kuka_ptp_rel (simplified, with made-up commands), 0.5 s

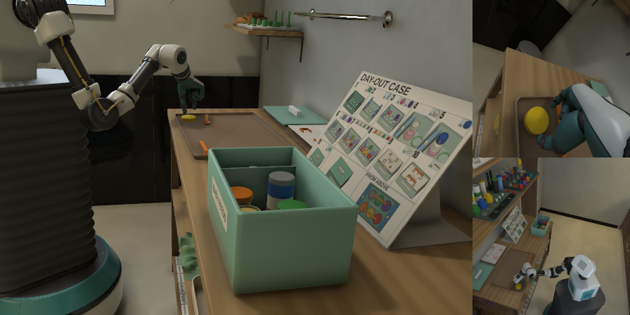R joints 16 19 120 27 -91 -12, 486 -274 830, 4 -8 -100, 92 39 0, 35, tips 15 13 124, 15 82 126, 7 43 74, -10 41 66, -21 39 60. Torso joints 274. Base. Camera -441 -1468 1186, 66 67 -34, 72 -69 4

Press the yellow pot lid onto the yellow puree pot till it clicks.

PTP_REL {A1 0.26, A2 -0.18, A3 -0.03, A4 -0.11, A5 -0.26, A6 -0.05}
GRIP(46.7)
